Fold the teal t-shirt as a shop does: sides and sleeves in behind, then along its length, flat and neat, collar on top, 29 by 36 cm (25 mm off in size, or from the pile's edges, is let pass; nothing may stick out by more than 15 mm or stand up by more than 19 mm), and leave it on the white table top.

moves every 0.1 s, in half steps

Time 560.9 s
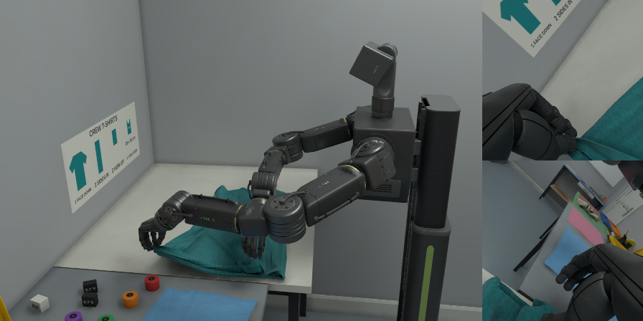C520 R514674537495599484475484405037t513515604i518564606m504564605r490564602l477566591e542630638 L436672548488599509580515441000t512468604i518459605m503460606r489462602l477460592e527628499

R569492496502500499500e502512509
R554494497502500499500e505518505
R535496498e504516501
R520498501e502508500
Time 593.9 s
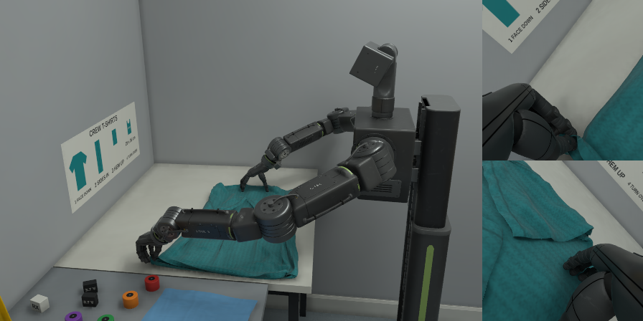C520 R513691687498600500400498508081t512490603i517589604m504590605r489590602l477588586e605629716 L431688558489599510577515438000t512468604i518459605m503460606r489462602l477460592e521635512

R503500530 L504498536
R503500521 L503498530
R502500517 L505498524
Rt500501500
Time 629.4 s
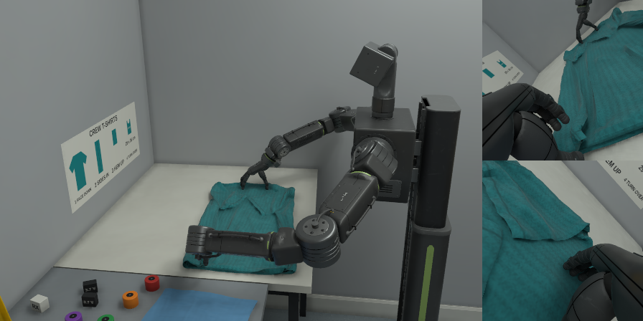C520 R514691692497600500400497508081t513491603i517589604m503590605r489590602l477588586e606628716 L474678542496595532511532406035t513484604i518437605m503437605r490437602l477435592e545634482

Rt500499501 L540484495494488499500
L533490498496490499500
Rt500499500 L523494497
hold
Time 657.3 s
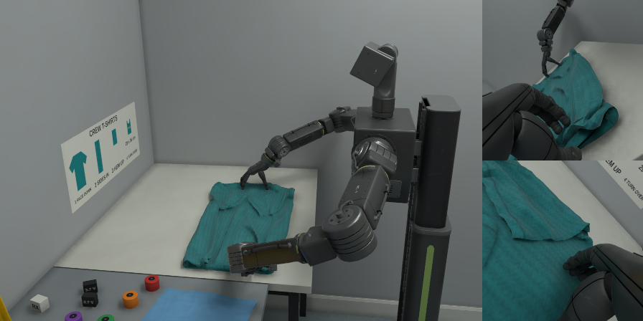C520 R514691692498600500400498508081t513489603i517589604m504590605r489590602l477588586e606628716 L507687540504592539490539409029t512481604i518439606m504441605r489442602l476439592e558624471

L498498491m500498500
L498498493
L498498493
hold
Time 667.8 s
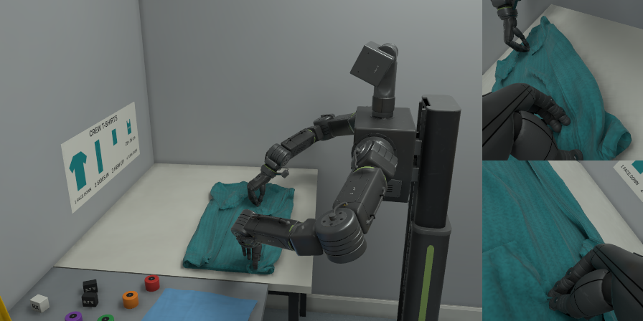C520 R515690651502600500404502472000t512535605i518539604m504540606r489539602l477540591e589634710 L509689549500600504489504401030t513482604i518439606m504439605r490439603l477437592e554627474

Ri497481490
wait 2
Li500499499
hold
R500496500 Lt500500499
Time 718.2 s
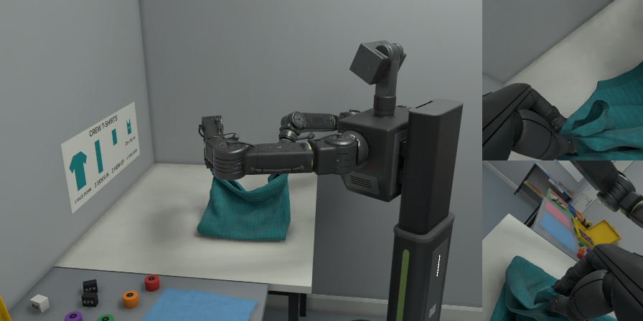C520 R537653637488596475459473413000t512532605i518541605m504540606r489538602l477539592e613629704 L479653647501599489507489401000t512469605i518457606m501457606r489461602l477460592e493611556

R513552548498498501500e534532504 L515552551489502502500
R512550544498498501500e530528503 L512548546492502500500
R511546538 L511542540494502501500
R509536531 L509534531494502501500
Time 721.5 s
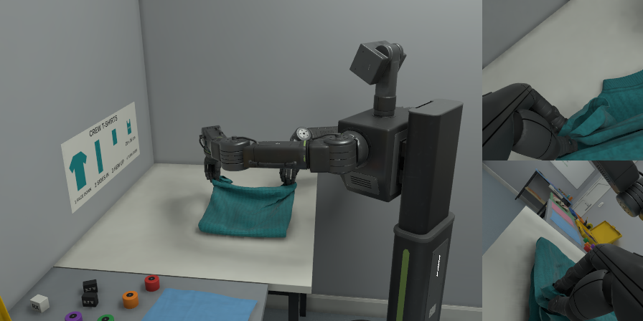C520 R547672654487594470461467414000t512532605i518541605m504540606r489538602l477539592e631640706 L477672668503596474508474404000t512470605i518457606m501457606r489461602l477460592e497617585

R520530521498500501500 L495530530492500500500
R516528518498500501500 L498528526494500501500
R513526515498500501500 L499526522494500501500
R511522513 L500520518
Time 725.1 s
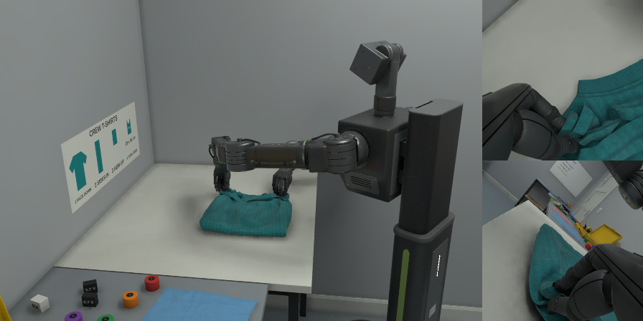C520 R540685658486592464466461414000t512532605i518541605m504540606r489538602l477539592e625648701 L485685670502593463505463407000t512470605i518457606m501457605r490462602l477460592e501621594

hold
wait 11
R501500502t505533482i497482491m500491495r500501501l499501500 L502498500t505464481i497520490m503510495r500499500l499500500
R503498505t503520490i499492496m499500497r499508501l499505501 L503498505502500500500t503478490i499509496m502502498r499493501l498493501
R504498507t501499498i500511501m499512500r498520502l498516502 L502498507t501500497i500491500m502489500r498480502l498484501
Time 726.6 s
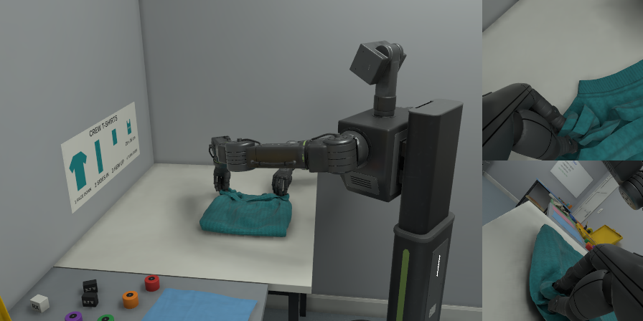C520 R540685658486592464467461414000t512532605i519542605m503541605r489540603l476541592e625648701 L485685670502593463505463407000t512470605i518457606m501457606r489460602l476459592e501621594

R504498509502500500500t501486500i500518500m500522502r499520501l500521500 L504498507t500513499i500483500m501484500r499481500l500478500
R504498509t501482501i499518500m501519501r501513499 L504498507t500516500i499483500m501486500r501486500l501484499
R502498509502500499500t500484501i499514499r502507498l500510499 L504498507502500500500t500515501i499486499m501488500r502493499l502493499
R502498509t500493500i499506499r501504499l501505499 L504496507t500506500i499494499m501495499r501495499l501496499
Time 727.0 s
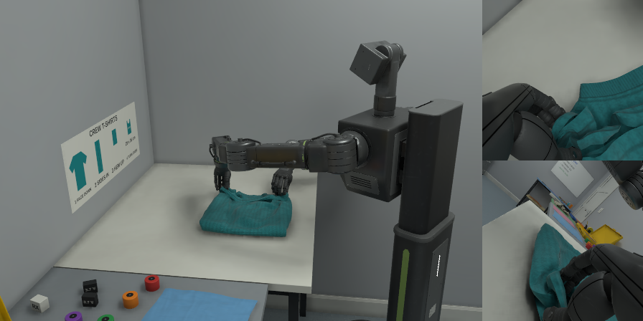C520 R541685660486592464467462414030t513518604i518560606m504561606r489559602l476561592e625648702 L485685672502593464505464407030t512482604i518439606m503440606r489441603l476439592e502622595

R502496509t500498500i499501500m500501499 L504496509i500499500m500498500
R504496507r500502500 L504496509502500500500t500499500i500501500
R504498507502500500500
R503498505 L503498505
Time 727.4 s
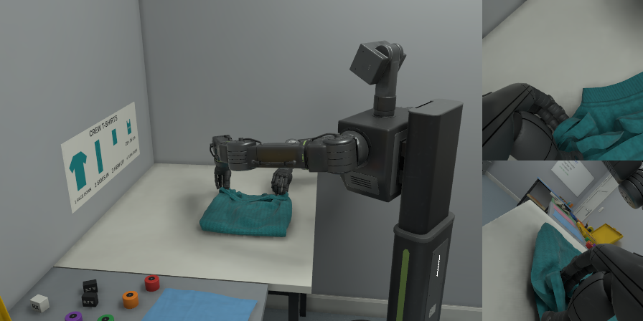C520 R541685661486593465466462414033t513516604i517562606m504562605r489562602l477563592e625647702 L486685674502593464505464407032t512483604i518438605m503438605r489438602l477436591e502622596

hold
hold
hold
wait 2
R502492500 L502492500502500500500
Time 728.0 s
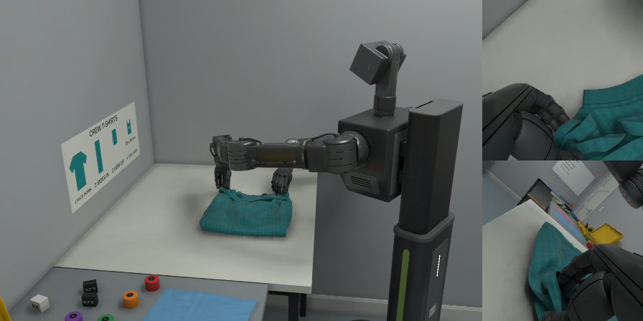C520 R541685662486593465467463413033t513516604i517561606m504562605r489562602l477563592e625647702 L486685674502594465505465407032t512483604i518439605m503438605r489438602l477436591e503622597

R503484503502500499500 L501484502504500501500
R503474505505500497500 L503472503506500499500
R503468505507500498500 L503464503510500500500
R501460502509500496500e495468513 L502458499514500501500
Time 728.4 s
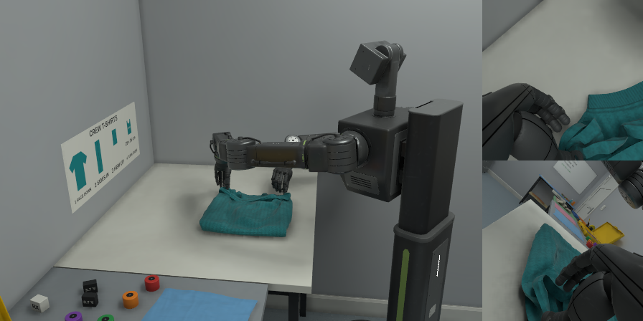C520 R541682663487594467466465413033t513516604i517561606m504562605r489562602l477563592e625645703 L486682675502595467505467406032t512483604i518439605m503438605r489438602l477436591e502620596

R500454498511500497500e492462515 L502456492518502500500
R498454491514500495500 L500454482522502501500
R497454485516500494500 L499454469525502500500
R496460481514500493500 L499460461523502499500
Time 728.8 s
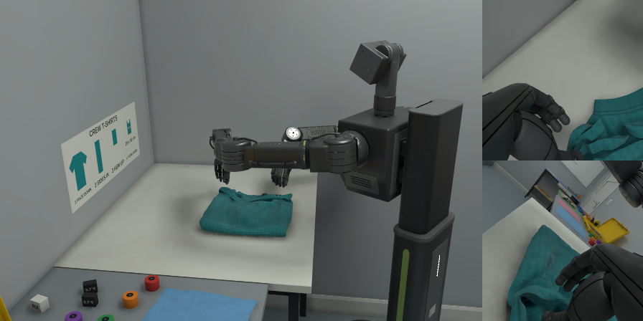C520 R541674662490596475465473410033t513516604i517561606m504562605r489562602l477563592e624639705 L486674673501598480505480402032t512483604i518439605m503438605r489438602l477436591e498618587

R495466478514500493500 L498466456521502499500
R496474481511500497500 L499474461516502500500
R495482485509500496500 L500482467513502499500e488492454
R498488489 L501488478508500500500e493496470
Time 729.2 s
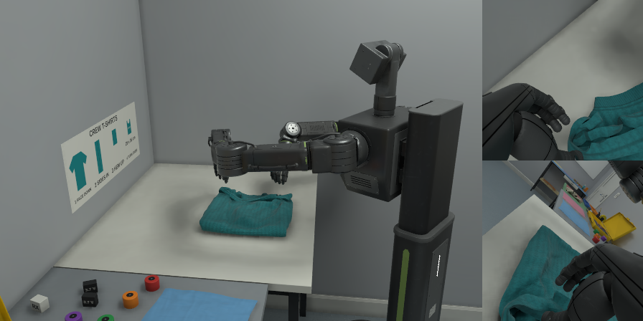C520 R540670659492598481465479409033t513516604i517561606m504562605r489562602l477563592e621635706 L485670668500599488504488401032t512483604i518439605m503438605r489438602l477436591e495617576

L501494488e497496489
hold
hold
hold
R501502502 L505502503
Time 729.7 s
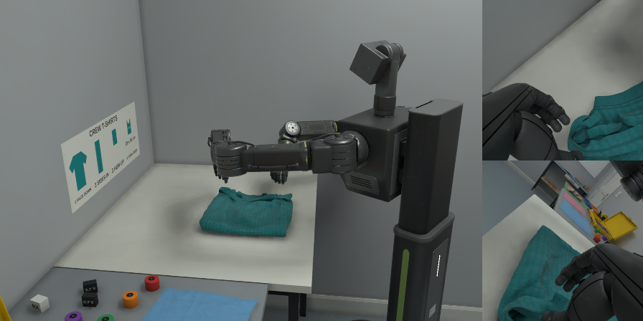C520 R540670659493598482464480409033t513516604i517561606m504562605r489562602l477563592e621634706 L485670666500600490504490401032t512483604i518439605m503438605r489438602l477436591e494617574

R498504508502500500500 L508504508
R496510516504500499500 L513510515
R494512523507500498500 L515514522
R493518529509500496500 L520518529
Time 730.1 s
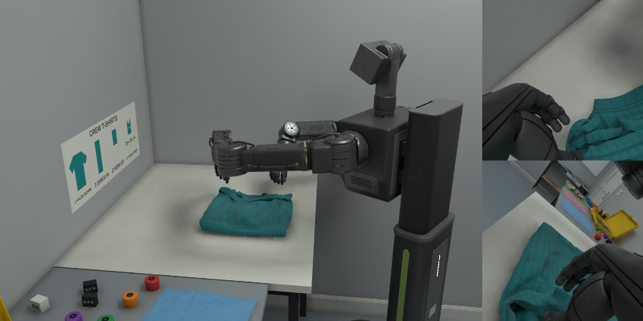C520 R539671661494598483464482408033t513516604i517561606m504562605r489562602l477563592e620634706 L486671668500600490504490401032t512483604i518439605m503438605r489438602l477436591e495617576

R492520533509500496500 L523520534
R492520533509500496500 L523520534
R493518531509500498500 L521518532
R494514525507500498500 L519514525
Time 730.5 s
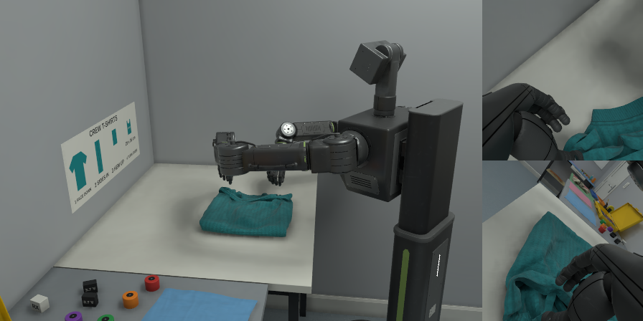C520 R538674666495599487464487408033t513516604i517561606m504562605r489562602l477563592e618634705 L489674673501599490504490401032t512483604i518439605m503438605r489438602l477436591e496619582

R496512518507500498500 L514510518
R498506510 L510506511
hold
hold
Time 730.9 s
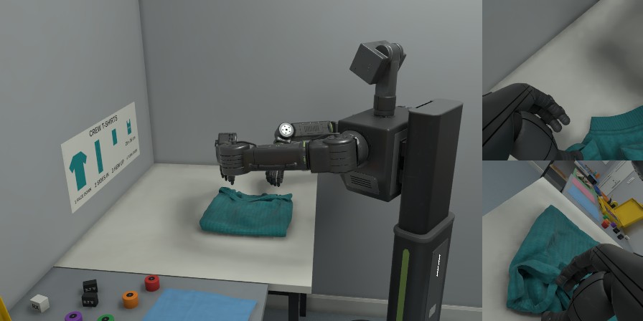C520 R537676669497600491464490407033t513516604i517561606m504562605r489562602l477563592e617634705 L491676677501600490504490401032t512483604i518439605m503438605r489438602l477436591e497620584

hold
R502504499 L502502499
R504508499 L502506499502502500500
R507514498502500500500 L503512497504502501500
R507520498502498500500 L503516495506504499500
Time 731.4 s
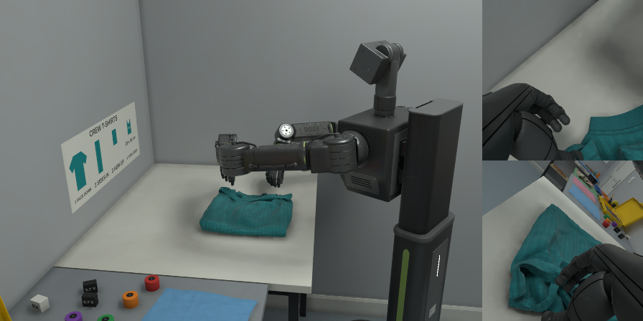C520 R537677669497600491464490407033t513516604i517561606m504562605r489562602l477563592e617634705 L491677677500600491503491400032t512483604i518439605m503438605r489438602l477436591e497621584

R509526496504498499500 L505522495508504500500
R509530496504496499500 L506528493510504500500
R510534494 L506532493512504501500
R512534495504496499500e499506498 L506532493513504499500
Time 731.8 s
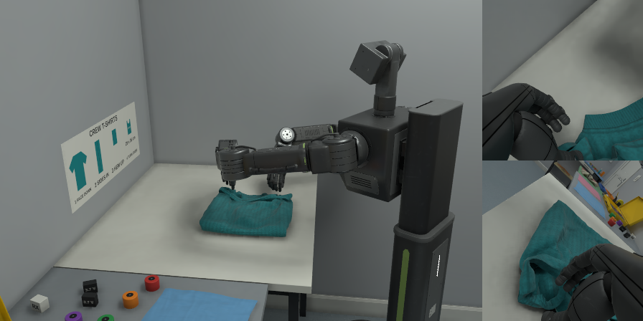C520 R538681669497600493465492407033t513516604i517561606m504562605r489562602l477563592e618636704 L491681676500600495502495400032t512483604i518439605m503438605r489438602l477436591e497624581

R511532497 L505530495511504498500
R509528498504498499500 L505526495510504500500
R507522498502498499500 L505520495
R507518498 L505514497506502501500
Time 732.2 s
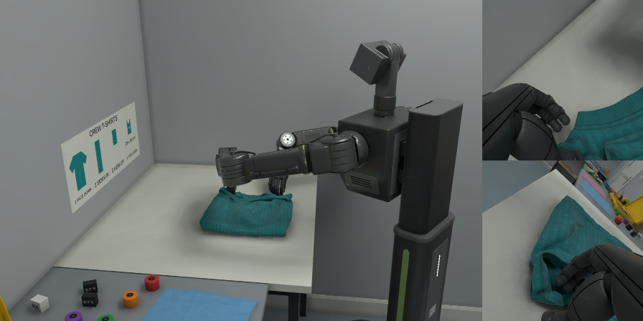C520 R539687668498600495467494406033t513516604i517561606m504562605r489562602l477563592e618637704 L492686676500600501499501400032t512483604i518439605m503438605r489438602l477436591e497627579

hold
L502504499
hold
hold
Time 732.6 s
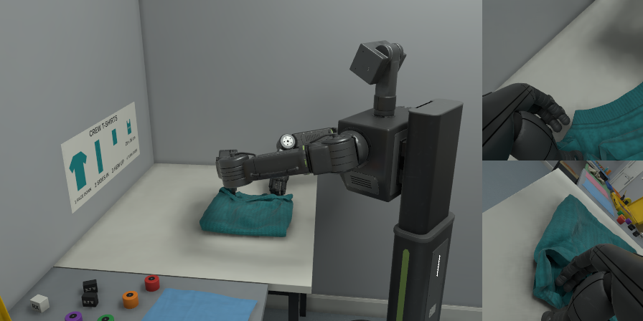C520 R540688668498600495467495406033t513516604i517561606m504562605r489562602l477563592e618638704 L492687676500600503499503400032t512483604i518439605m503438605r489438602l477436591e497628579

hold
Rt500503500i500496500m500498500r500497500l500497500 Lt500497500i500502500m500503500r500502500l500503500
Rt500505500i500494500m500496500r500495500l500495500 L503500497t500495500i500505500m500506500r500505500l500506500
R500500498t500505500i500494500m500496500l500495500 L502500492t500495500e498494500
Rt500505500i500494500m500496500r500495500l500495500 L502500490t500496500i500505500m500506500r500504500l500505500
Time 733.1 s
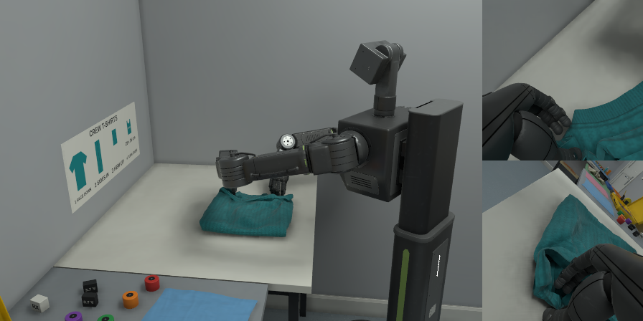C520 R540688668498600495467495406025t513520604i517556606m504559605r489558602l477559592e618638704 L492687675500600503499503400024t513479604i518442605m503443606r489442602l477441592e497628578

Rt500504500i500494500m500496500r500495500l500495500 L500500490t500496500i500505500m500506500r500504500l500505500
R502500499t500504500i500494500m500496500r500495500l500495500 L500500490t500496500i500505500m500506500r500504500l500505500
Rt500504500i500494500m500496500r500495500l500495500 L500500490t500496500i500505500m500506500r500504500l500505500
Rt500504500i500494500m500496500r500495500l500495500 L502500490t500496500i500505500m500506500r500504500l501505500
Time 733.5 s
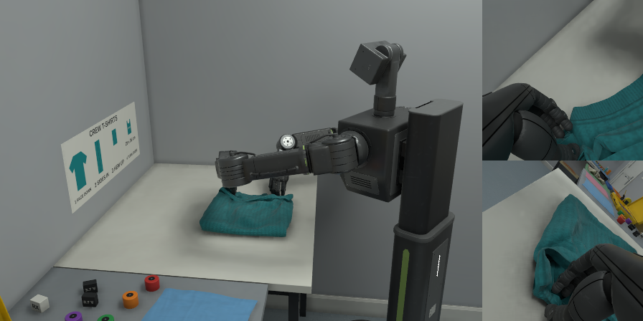C520 R540689668498600495467495406016t513524605i517550606m504555605r489553602l477554592e618638704 L492688674500600503499503400014t513475604i518447605m503449606r489445602l476446592e496627577

Rt500504500i500493500m500496500r500495500l500495500 L502500490t500496500i500505500m500506500r500504500l501505500
R502500499t500505500i500493499m500496500r500495500l500495500 L502500490t500496500i500505500m500506499r500504500l500505500
Rt500505500i500493498m500496500r500495500l500495500 L502500492t500495500i500505500m500506499r500505500l500505500
Rt499505500i500494498m500495500r500495500l500495500 L502500492t500495500i500505500m500506500r500504500l500505500
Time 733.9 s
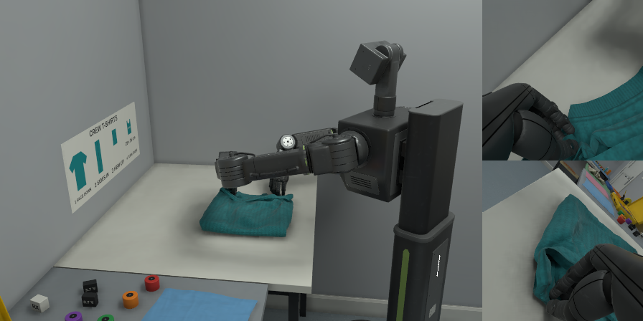C520 R540689668498600495467495406003t513530605i517542605m504550605r489546602l476547592e618638704 L492688673500600503499503400002t513470605i518454606m503457605r489451602l477453592e496627576

Rt499505500m500495500r500495500l500495500 Lt500495500i500506500m500505500r500505500l500505500
Rt500506500m500495500r500495500l501495500 Lt500494500i500506499m501504500r500505500l500505500
Rt500507500m500495500r500495500l501495500 Lt500493499i500506498r500505500l500504500
Rt500508499m500495500 Li500504499r500505500
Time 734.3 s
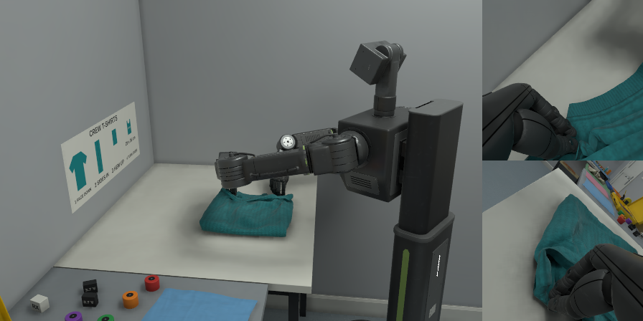C520 R540689668498600495467495406000t512533606i518541605m504544605r489540602l477541592e618638704 L492688672500600503499503400000t513469606i518457606m503460607r489457602l476459592e496627575

Rt501508499i500497499m500495500 Lt501483494i498510496m501506497r500505500
Rt501508498i500499500m500498500 Lt503471486i497516492m501510494
Rt502520493i499492497m500497498 Lt504463479i497521489m501512493
Rt504531486i498485493m500494496
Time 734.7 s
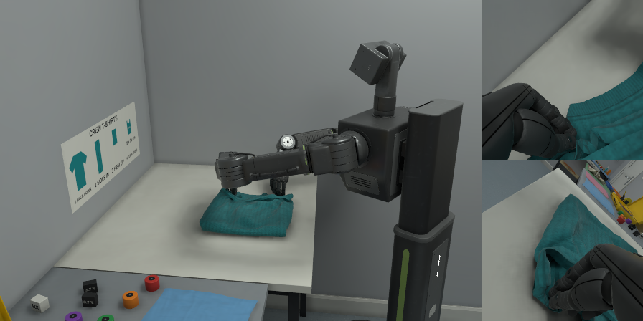C520 R540689668498600495467495406000t512536605i518543606m504541606r489538602l477539592e618638704 L492688672500600503499503400000t513464605i519458606m503461606r489461602l477460592e496627575

Rt506538478i497480490m501491494 Lt505468481
hold
Rt507532481
hold
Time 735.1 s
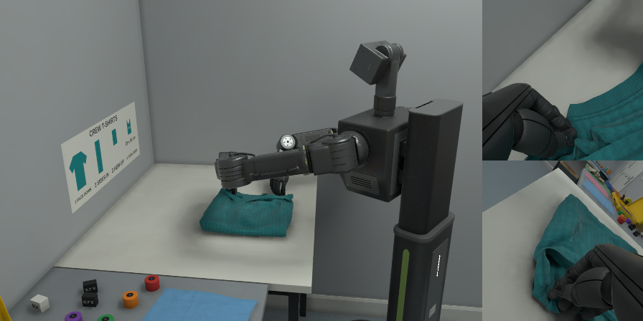C520 R540689668498600495467495406000t511550601i519541605m503537603r489538602l477539592e618638704 L492688672500600503499503400000t511462603i519457606m503460606r489462602l477460592e496627575

Rt507523485m501496498
hold
Rt507521486 Lt506472483
Rm501497499
R500496500t502487505i499501500m500506503r500504500l500503500 L502496499
R500492498t502485505l500504500 L502492499
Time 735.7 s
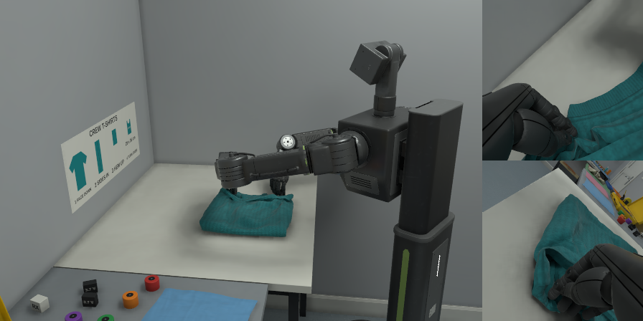C520 R540689668498600495467495406000t511551600i519541605m504535602r489539602l477540592e618638704 L492688672500600503499503400000t510460603i519457606m502459607r489462602l477460592e496627575

R499484496t506521486i497481490m500497498r500499500l499500500 L502484500
R498476493m500498499l500498500 L502478500
R494468492 L502470500
R492462492t500486505i500502500m499508504r500503500l501503500 L502462500
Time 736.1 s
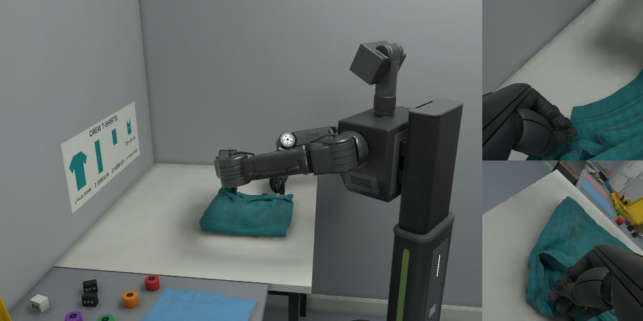C520 R539686667498600495467495406000t511552600i518540604m504534601r489538602l477540592e618637704 L492685672500600503499503400000t510460603i519457606m502459607r489462602l477460592e496626575

R492460490i501502500m499509504l500504500 L502460500
R494462490t501485505i501502499 L502462500
R496466491t500488504i501501499m498508503 L502468500
R496472493t499488504i501501500m498508503 L502474500
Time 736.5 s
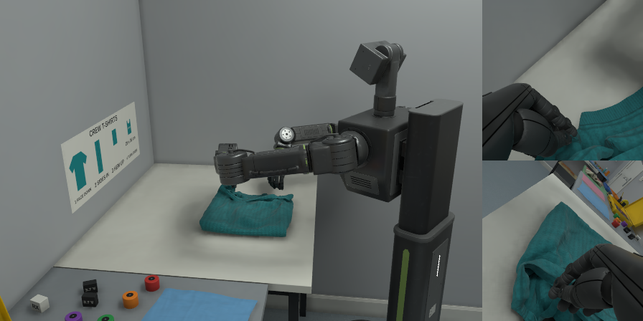C520 R538680666498600495467495406000t511548601i519541603m504535601r489542602l477544592e616634704 L492679672500600503499503400000t510460603i519457606m502459607r489462602l477460592e495624575

R497480495t499493503i501499500m498507503 L502482499
Rt499490504i501501501
L502494499
Rt498489503m499506503
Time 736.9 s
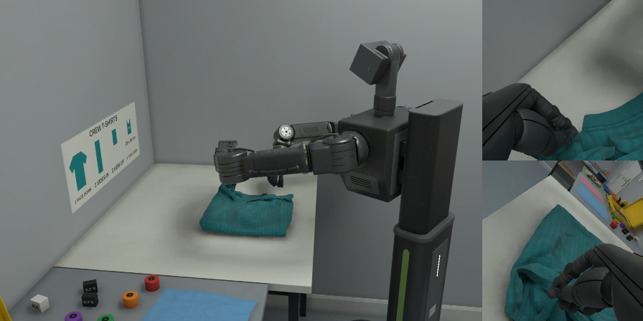C520 R537677666498600495467495406000t512548602i520540604m503537601r489542602l477544592e616634704 L492677672500600503499503400000t510460603i519457606m502459607r489462602l477460592e495623574

R502498499
Ri501501501
Rt498493502i501499500m499505503
R504500501t497491502i501500500m499506502r500502500l500502500
R505500503502500500500t497482504i502509502m498515504r500510501l499507501
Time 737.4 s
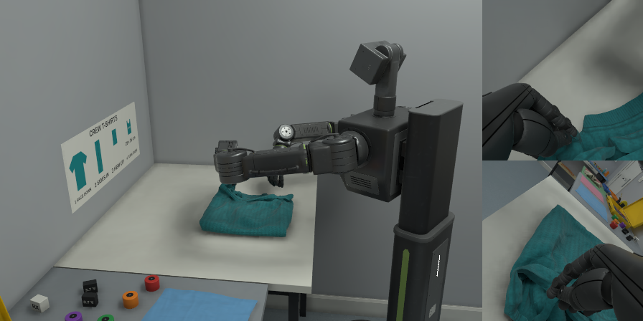C520 R537677666498600495467495406000t512547601i521540604m503537601r489543602l477544592e616634704 L492677672500600503499503400000t510460603i519457606m502459607r489462602l477460592e495623574

R509502506t497471504i501520502m498520503r500518500l499518501
R512502509502498499500t497473504i501522501m499522503l500518500
R516504512502498499500t498477501i499516499m500517501r501508499l501512499
R519506515504498499500t500489500i498508500m501510501r500507499l501507499
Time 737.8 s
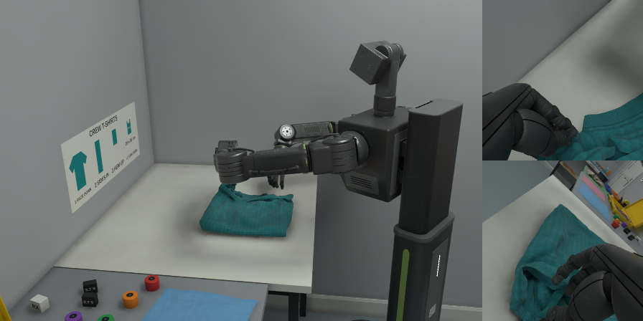C520 R539678667499600496468496405026t510521605i522560605m502559603r489559602l476562592e617633705 L492677672500600503499503400000t510460603i519457606m502459607r489462602l477460592e495623574

R519510517504498499500t501494500i498504500
R519512515504496499500t502498500i498502500m501502501r500504500
R516514512504496499500
R513514507504496499500i499500500
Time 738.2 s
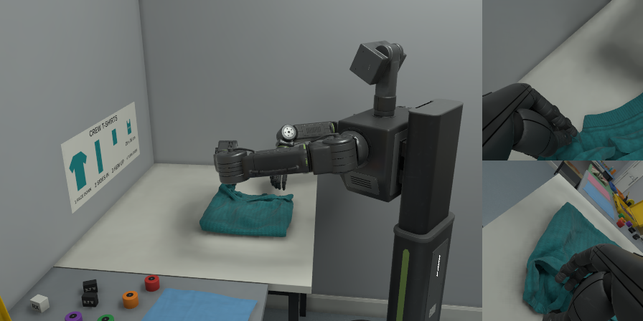C520 R541680670499600498469498405036t511515605i519564605m503564605r489564602l477565592e619634705 L492677672500600503499503400000t510460603i519457606m502459607r489462602l477460592e495623574

R509514504e500498500
R507516504
R505518503t501500499i499499500
R504522501t501500500
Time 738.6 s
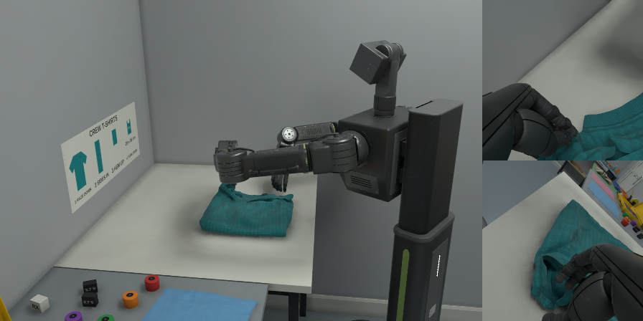C520 R542682671500600500470499404036t511515605i519564605m503564605r490564602l477565592e619634705 L492677672500600503499503400000t510460603i519457606m502459607r489462602l477460592e495623574

R504524501i499500500
R504524499
R502524500
R502522499
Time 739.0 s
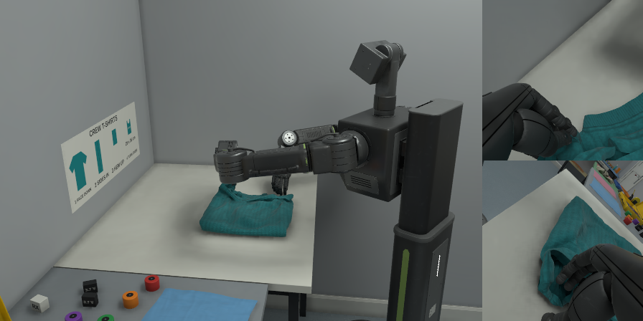C520 R542686671500600500470499404036t512515605i518564605m503564605r490564602l477565592e620636705 L492677672500600503499503400000t510460603i519457606m502459607r489462602l477460592e495623574

R502520499
R502516499
R502510499
hold
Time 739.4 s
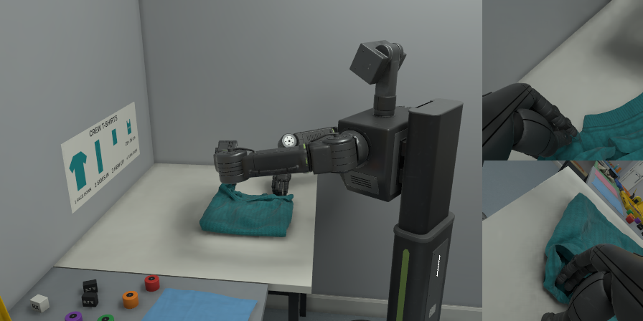C520 R543689671500600500470500404036t512515605i518564605m503564605r490564602l477565592e620637704 L492677672500600503499503400000t510460603i519457606m502459607r489462602l477460592e495623574

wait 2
R502500500
hold
R502504500
R500506498
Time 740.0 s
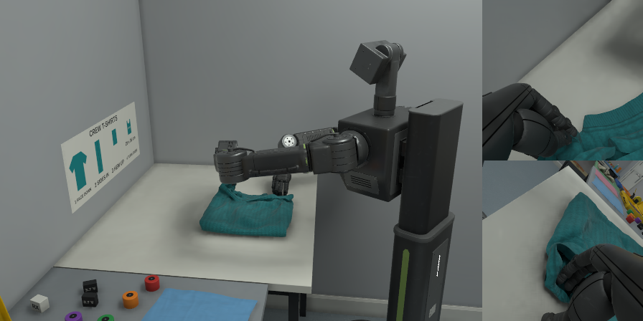C520 R543690671500600500470500404036t512515605i518564605m503564605r490564602l477565592e620637704 L492677672500600503499503400000t510460603i519457606m502459607r489462602l477460592e495623574

R500506498
R500504498
R502502499
hold
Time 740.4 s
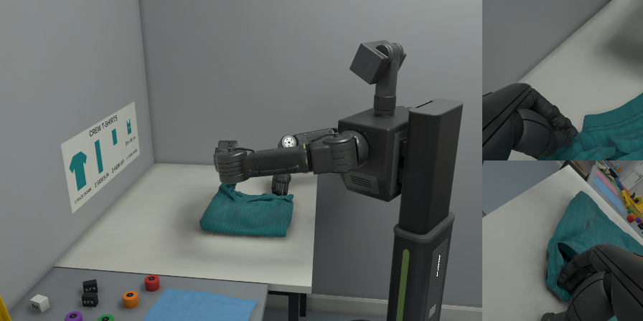C520 R542691671500600500470499404036t512515605i518564605m503564605r490564602l477565592e619638704 L492677672500600503499503400000t510460603i519457606m502459607r489462602l477460592e495623574

Rm500499501
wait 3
R500500498t500504500i500497500m500495500r500496500l500497500 L502498500
R501500496t500505500i500495500m500494500r500495500l500496500
R499500494t500505500m500494500r500495500l500495500
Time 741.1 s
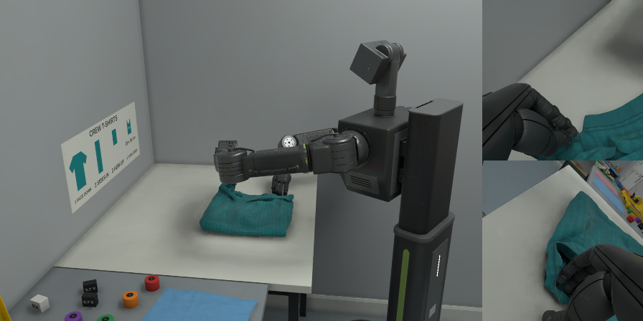C520 R542691671500600500470499404029t512519605i518560605m503559606r490560602l477562592e619638704 L492677673500600503499503400000t510460603i519457606m502459607r489462602l477460592e495623575

R500500492t500505500i500496500m500494500r500495500l500495500
R498500489t500505500i500496500m500494500r500495500l500495500
R498500489t500505500i500496500m500494500r500495500l500495500
R498502489t500505500i500496500m500494500r500495500l500495500
